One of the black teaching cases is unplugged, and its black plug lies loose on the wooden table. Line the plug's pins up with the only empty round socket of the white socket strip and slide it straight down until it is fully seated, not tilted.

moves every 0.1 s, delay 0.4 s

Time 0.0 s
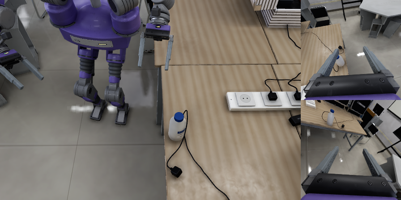C555 R393673388572538443458458419080e373588500 L502656390486552416401499516080e451584516

hold
L501501496501502498500
L502502491502505495500
L503504484503509491500
L505506479504511488500
L506507477505512487500
L505508477505513486500
L504509477505513486500
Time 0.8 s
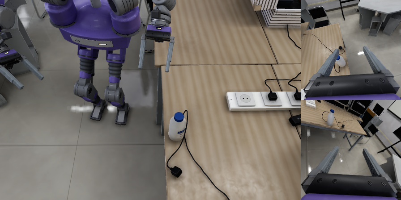C555 R393673388572538443458458419080e373588500 L503656386484555418403505523080e454584512

L504510477505513486500
L505511478505513486500
L505512479505512487500
L504512479505512487500
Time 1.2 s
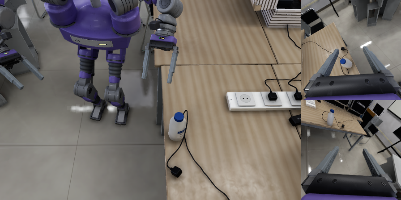C555 R393673388572538443458458419080e373588500 L505660376481564426412522542080e462583502

L504513479505513486500
L504514480505513486500
L504515480505512487500
L504516481505512487500
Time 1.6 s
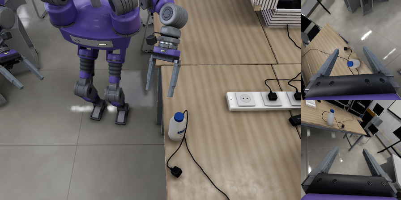C555 R393673388572538443458458419080e373588500 L507665367482573435427534559080e468585491

L504517481505513486500
L503518482505513486500
L503519483505513486500
L504519483504512487500
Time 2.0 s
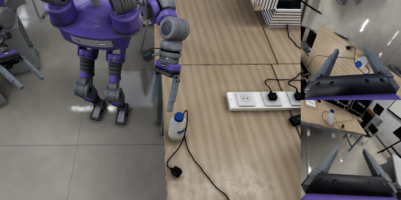C555 R393673388572538443458458419080e373588500 L509670359485581443445541572080e472587483

L504519484504512487500
L503520485505513486500
L503521485505513486500
L503522486505512486500
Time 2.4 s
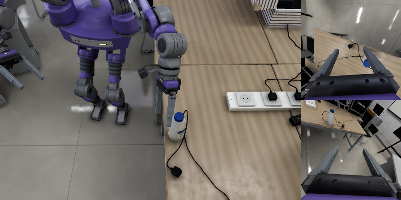C555 R393673388572538443458458419080e373588500 L510679350493587452472545585080e476593471

L504522487505512486500
L504522487505513486500
L504522488505513487500
L504522488505513487500
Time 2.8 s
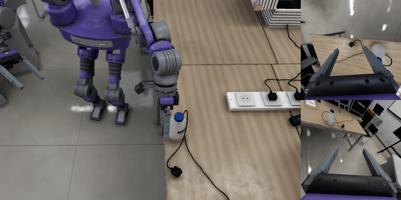C555 R393673388572538443458458419080e373588500 L512689344503591459498541591080e477598462

L504522489505513486500
L504523489505512486500
L505523490505512486500
L506523490505513486500
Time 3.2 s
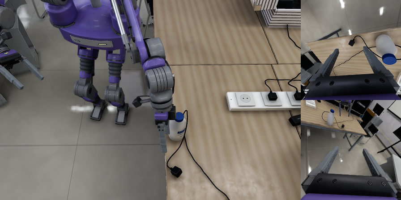C555 R393673388572538443458458419080e373588500 L513697339512592464520533592080e478603456

L507523491505513487500
L507522492504512487500
L507519492504511488500
L506515494504509490500
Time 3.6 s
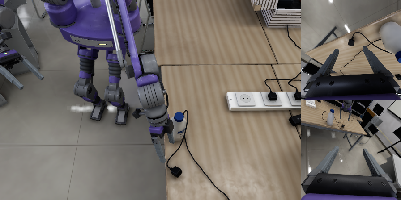C555 R393673388572538443458458419080e373588500 L516708334527591468546518587080e477612447

L506511496503506493500
L504507498501504496500
L501503499
hold
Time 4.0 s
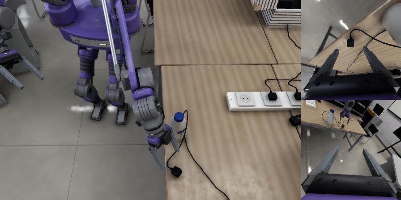C555 R393673388572538443458458419080e373588500 L519716331537587468561503579080e477618442

hold
L500501499
L502508497
L505515494
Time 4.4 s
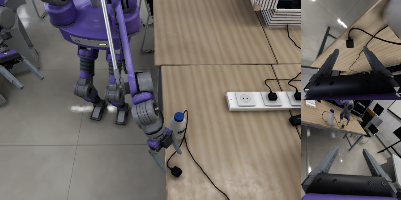C555 R393673388572538443458458419080e373588500 L520718330539586468564500577080e477619441

L507520492501501500500
L509523491
L509521493
L507516494
L504511496
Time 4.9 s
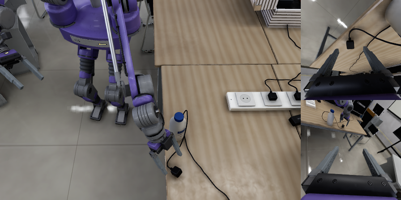C555 R393673388572538443458458419080e373588500 L521722329539586468564500577080e478624438

L503507497
L502504499
hold
hold
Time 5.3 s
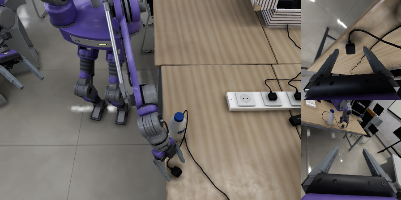C555 R393673388572538443458458419080e373588500 L524730326538587468565500576080e480631435

hold
L500500500500500500460
L500500500500500500460
L500500500500500500460
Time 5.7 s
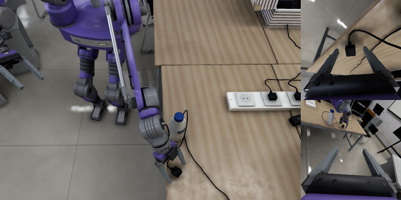C555 R393673388572538443458458419080e373588500 L525732325538587468565500576080e480632434

L500500500500500500460
L500500500500500500460
L500500500500500500461
hold
hold
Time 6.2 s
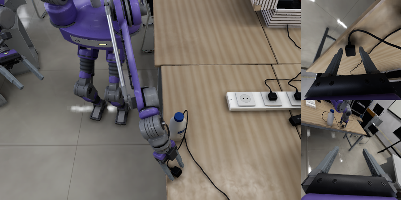C555 R393673388572538443458458419080e373588500 L525732325538587468565500576039e480632434

L500494499
L502485499
L507474501501503501500
L513465503503507502500
L522462508505510502500
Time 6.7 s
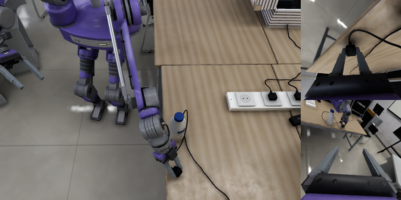C555 R393673388572538443458458419080e373588500 L525732325538587468565500576030e480631435

L531464514506512503500
L537470520507513503500
L540477525507513503500
L541484529506513503500
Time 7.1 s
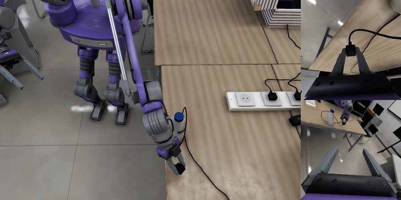C555 R393673388572538443458458419080e373588500 L529720326535588468570498572030e483625439

L542488532507513503500
L542492533507513503500
L541495535507513503500
L540498537507513503500
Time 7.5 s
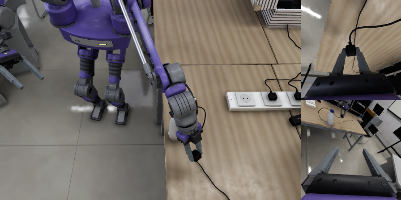C555 R393673388572538443458458419080e373588500 L545708335525593472582496557030e491619445

L539500538507513503500
L538501539507513503500
L538503540508513503500
L537504541508513503500
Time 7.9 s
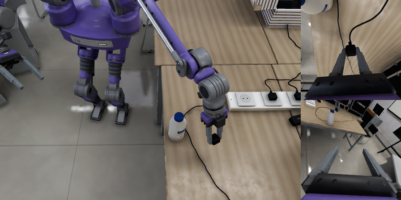C555 R393673388572538443458458419080e373588500 L562705350515596477592495540030e500618449

L536505541507513503500
L535506542507513503500
L534507543506512502500
L533508543505508501500
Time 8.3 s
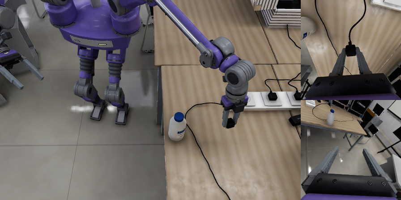C555 R393673388572538443458458419080e373588500 L579706367507599486598496521030e509621453

L532510544
L528511542501501500500
L524512538
L518511530
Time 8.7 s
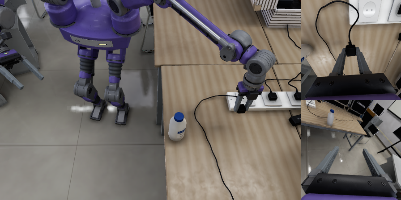C555 R393673388572538443458458419080e373588500 L593708385501600494600499502030e518624457

L511510521
L505508513
hold
hold
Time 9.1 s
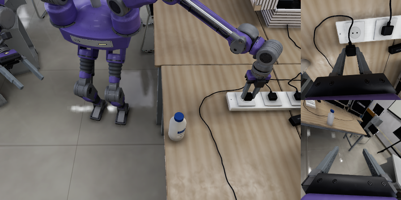C555 R393673388572538443458458419080e373588500 L605713402500600495600500501030e523624462

hold
hold
L501503502
L502506504
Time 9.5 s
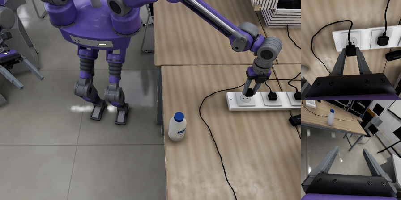C555 R393673388572538443458458419080e373588500 L607716407500600495600500501030e523624463

L503508505
L502509504
L501508502
L501507501500501500500
L500507501
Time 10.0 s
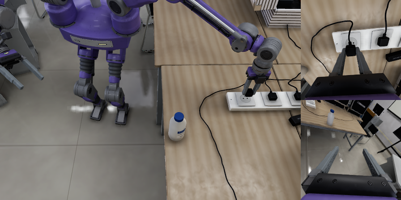C555 R393673388572538443458458419080e373588500 L607718408501600495600500501030e524624464

L500507501
L500507500
L500507500
hold
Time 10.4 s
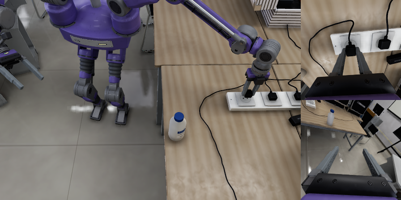C555 R393673388572538443458458419080e373588500 L608721409500600495600500500030e525626463

hold
L500501500
hold
L500502500
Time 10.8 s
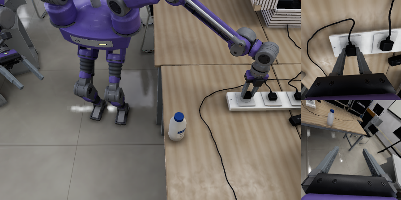C555 R393673388572538443458458419080e373588500 L608724409500600495600500500030e525627463

L500504500
L500508500
L500511500
L500513500
L500514500
L500516500
L500518500
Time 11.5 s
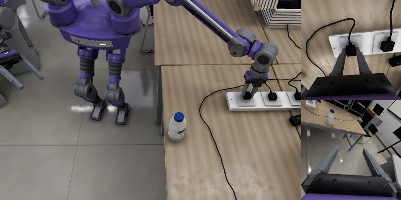C555 R393673388572538443458458419080e373588500 L608725409501600495600499500030e526627463

L500518500
L500517500
L500517500501500501500
hold
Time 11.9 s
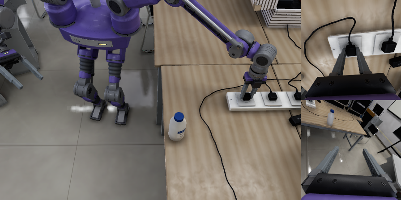C555 R393673389572538443458458419080e373588500 L608727409501600495600499500030e526628463

hold
L500512500
L500508500
L500504500
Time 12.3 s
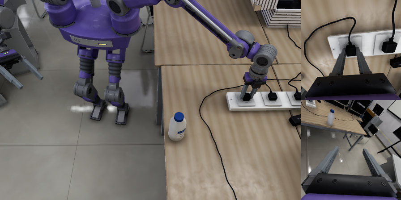C555 R392673389572538442458459419080e373588500 L608727409501600495600499500030e526629463

L500501500
L500499500
L500497500
hold
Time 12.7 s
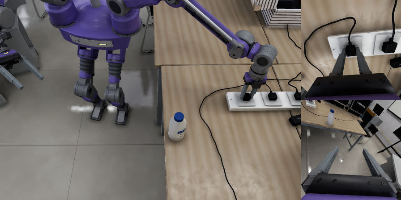C555 R393673388572538443458458419080e373588500 L608727409501600495600499500030e526628463

hold
L500498500500499500540
L500499500500499500540
L500499500499500500540
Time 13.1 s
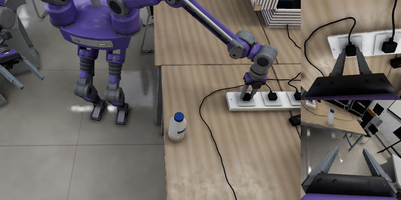C555 R393673388572538443458458419080e373588500 L608727409500600496600500500030e526628463

L500499500499500500540
L500499500500500500534
L500496500
L500486501
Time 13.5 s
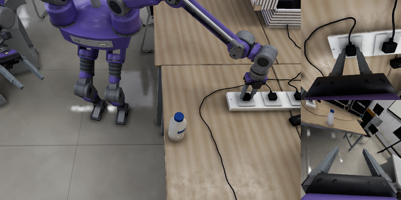C555 R393673388572538443458458419080e373588500 L608726409500600495600500500045e526628463

L500476501
L500466501
L500459502
L500457502
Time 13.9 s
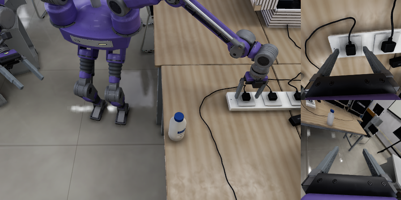C555 R393673388572538443458458419080e373588500 L608724409500600495600500500079e525627463

L500461501
L500471500
L500481500
L500490500
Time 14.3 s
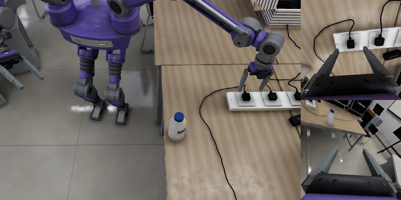C555 R393673388572538443458458419080e373588500 L608707410500600496600500500079e522620466

hold
hold
hold
hold
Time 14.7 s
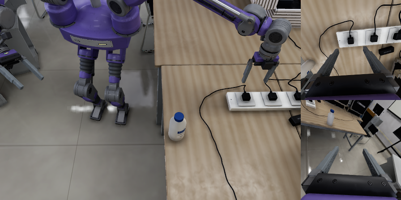C555 R393673388572538443458458419080e373588500 L608698410500600495600500500079e521617467

hold
hold
hold
hold
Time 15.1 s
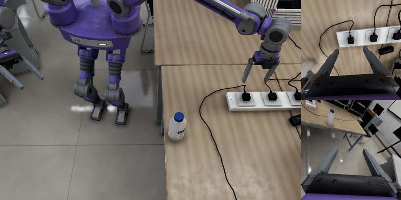C555 R393673388572538443458458419080e373588500 L608698410500600495600500500079e521617467

hold
hold
hold
hold
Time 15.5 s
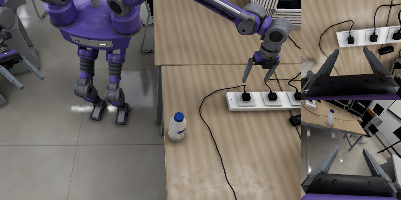C555 R393673388572538443458458419080e373588500 L608698410500600495600500500079e521617467

hold
hold
hold
hold
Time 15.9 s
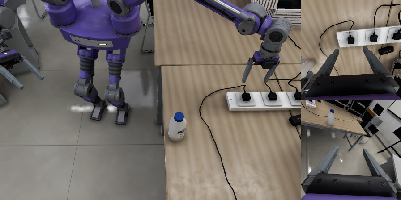C555 R393673388572538443458458419080e373588500 L608698410500600495600500500079e521617467

hold
hold
hold
hold
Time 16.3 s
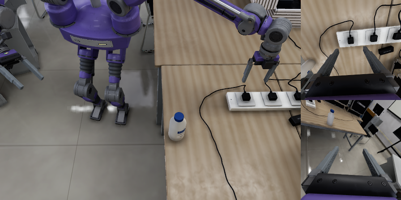C555 R393673388572538443458458419080e373588500 L608698410500600495600500500079e521617467

done
